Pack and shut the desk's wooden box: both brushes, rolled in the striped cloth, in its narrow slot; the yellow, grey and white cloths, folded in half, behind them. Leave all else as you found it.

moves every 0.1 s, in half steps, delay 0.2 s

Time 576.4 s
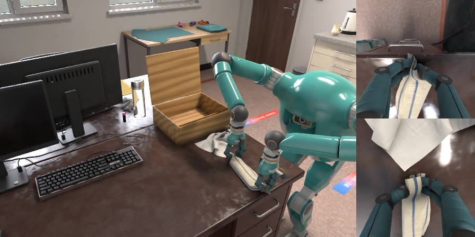C530 R568697499501600500590499543010t500489646i512514647m488518647e554605563 L590698450500600500414500449004t500506646i512488647m488484647e653622415

Rt500501500i500494500m500494500 Lt500498499i500506499
R500504500t500500499i500493499m500496499 Li500507499
Ri500492499m500498499 L500504500t500489494i500508496m500509497
R498504500i500492499 Lt500480489i500514493m500516494
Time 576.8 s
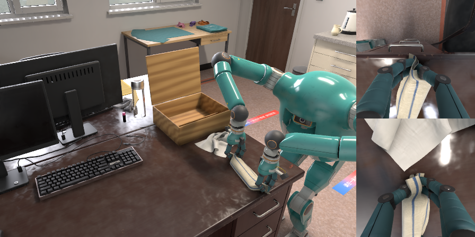C530 R568697499501600500590499544007t500490647i512512648m488516648e554605564 L590697450500600500414500449001t500505647i512490647m488484647e653622415

Rt500504498i500497498m500497499 Lt500473483i500520489m500521491
Rt500514494i500491495m500490496
Rt500523489i500484492m500483494
Rt500527484i500479489m500480491 L500504498
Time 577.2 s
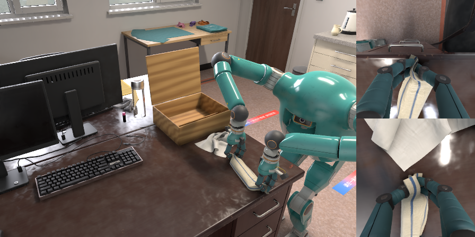C530 R568697499501600500590499544006t500488646i512509647m488515647e554605564 L590698450500600500414500449000t500503645i512490647m488489645e653622415

Rt500525485
hold
R500504500
hold
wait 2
